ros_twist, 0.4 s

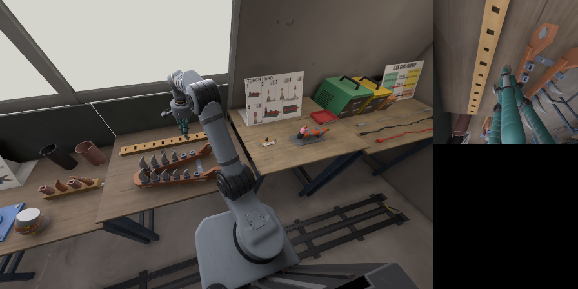R 628 166 142, -1 8 -100, -47 -88 -7, 15. Base. Camera 15 148 729, 62 -17 -76, -27 -96 0

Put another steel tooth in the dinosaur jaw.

twist: {linear: {x: -0.092, y: 0.027, z: 0.012}, angular: {x: 0.35, y: 0.02, z: 1.33}}
gripper: {position: 0.000}
cmd_vel: {linear: {x: 0.000, y: 0.000}, angular: {z: 0.000}}
